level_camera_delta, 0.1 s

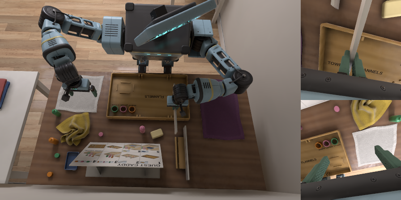R -326 865 401, 0 100 0, -100 0 5, 110. L 157 1039 395, 1 100 0, -100 1 1, 8. Base. Camera 1157, 1 92 39, 100 -1 0

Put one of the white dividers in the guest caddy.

R500500500500500500500 L480500541500500500492 B500500500
